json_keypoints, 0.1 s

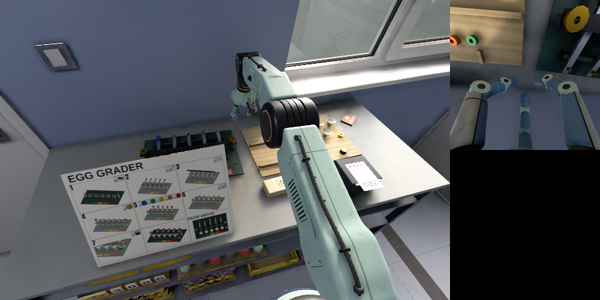R 740 -66 114, 17 -1 -99, 44 90 7, 32, tips 0 -24 146, 21 12 146, -21 12 147. Base. Head -15 48. Camera 45 190 704, 65 -17 -74, -26 -97 0
{"arm": {"points": [718.9, -64.4, 232.6, 728.2, -88.9, 112.7, 750.9, -42.1, 116.2], "thumb": [0.0, -24.0, 146.1], "index": [20.7, 12.3, 146.3], "middle": [-20.8, 12.1, 146.7]}, "base": [0.0, 0.0, 0.000], "head": [-0.261, 0.838]}

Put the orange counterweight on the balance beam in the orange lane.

{"arm": {"points": [706.7, -125.1, 234.2, 713.0, -151.0, 114.3, 735.1, -103.5, 116.7], "thumb": [0.0, -24.2, 146.1], "index": [20.0, 11.6, 146.3], "middle": [-20.8, 11.9, 146.6]}}
